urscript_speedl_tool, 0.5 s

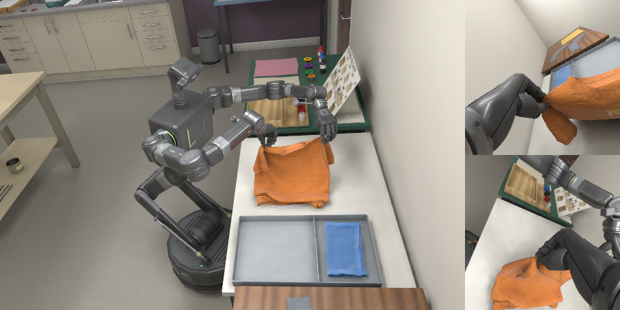R 6 1058 1420, 0 100 0, 47 0 88, 0, tips 14 43 125, 22 51 126, 2 52 126, -13 47 122, -28 49 109. L 268 1056 1395, 2 92 -39, -15 39 91, 0, tips 15 -39 125, 22 -51 126, 5 -49 126, -13 -47 121, -27 -49 110. Base. Camera 1305, -8 61 79, 99 13 0

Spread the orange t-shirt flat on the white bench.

speedl(in_tool([0.027, 0.071, 0.077, 0.00, 0.00, 0.00]), a=5) # right
rq_move(255) # right
set_thumb([0.000, 0.000, 0.000]) # right
set_index([0.000, 0.000, 0.000]) # right
set_middle([0.000, 0.000, 0.000]) # right
set_ring([0.000, 0.000, 0.000]) # right
set_little([0.000, 0.000, 0.000]) # right
speedl(in_tool([-0.024, 0.097, 0.041, -0.07, -0.03, 0.00]), a=5) # left
rq_move(255) # left
set_thumb([0.000, 0.000, 0.000]) # left
set_index([0.000, 0.000, 0.000]) # left
set_middle([0.000, 0.000, 0.000]) # left
set_ring([0.000, 0.000, 0.000]) # left
set_little([0.000, 0.000, 0.000]) # left
set_base([0.000, 0.000, 0.000])
